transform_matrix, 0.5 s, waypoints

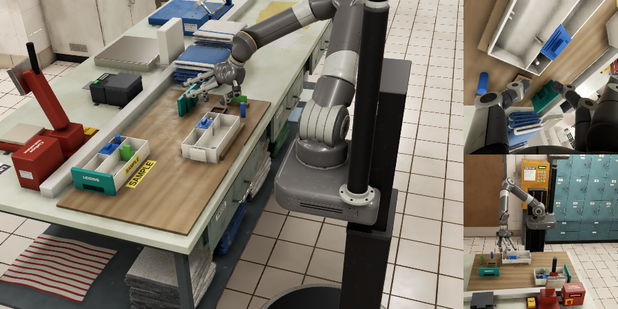R 524 -365 1015, 49 -3 -87, 73 56 39, 42, tips 0 -34 176, 30 125 157, 0 32 178, -30 125 157. Base. Camera -147 1277 1946, 29 -78 -56, -95 -32 -5
matrix: -0.480 0.726 0.492 0.524 0.826 0.563 -0.027 -0.365 -0.297 0.394 -0.870 1.015; gripper: 0.042; thumb: 0.000 -0.034 0.176; index: 0.030 0.125 0.157; middle: 0.000 0.032 0.178; ring: -0.030 0.125 0.157
base: 0.000 0.000 0.000

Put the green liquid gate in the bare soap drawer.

matrix: -0.050 0.873 0.485 0.517 0.998 0.067 -0.018 -0.410 -0.048 0.483 -0.874 1.017; gripper: 0.043; thumb: 0.000 -0.033 0.176; index: 0.030 0.125 0.156; ring: -0.030 0.126 0.156
